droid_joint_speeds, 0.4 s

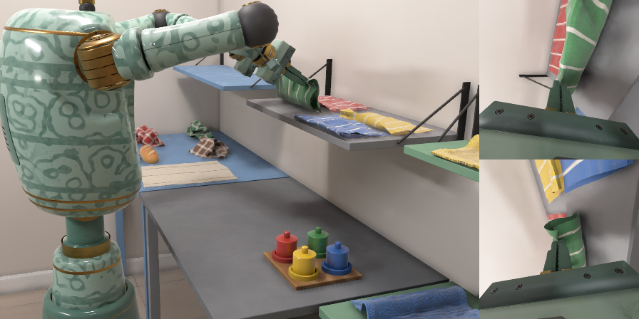R joints 110 25 -103 106 -164 91 158, 589 -79 1227, 85 -2 -53, -53 4 -85, 2. L joints 107 30 -100 108 66 -85 22, 595 92 1229, 85 -5 -52, -52 1 -85, 2. Torso joints 424. Base. Camera -147 -1399 1408, 37 89 -26, 92 -38 1

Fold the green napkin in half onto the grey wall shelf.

[-0.05, 0.02, 0.00, 0.13, 0.05, 0.09, 0.03, 1.00, -0.03, 0.04, -0.03, 0.15, 0.11, -0.09, 0.09, 1.00, 0.000, 0.000, 0.000, 0.000]
